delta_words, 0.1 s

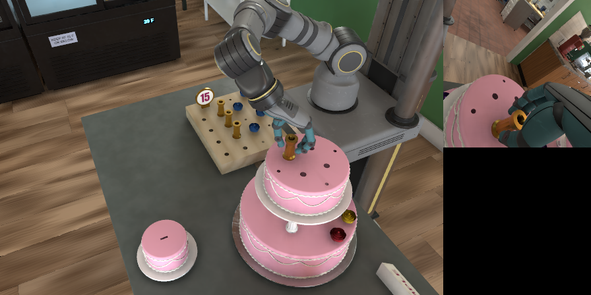R 127 526 536, 1 100 -1, 94 -1 -34, 23, tips 13 21 105, 20 57 105, 5 57 105. Base. Camera 1571, -1 70 71, 100 2 0

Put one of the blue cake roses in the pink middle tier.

R right 0 tipleft 1 close 1t500500500i500500499m500501500 B500500500
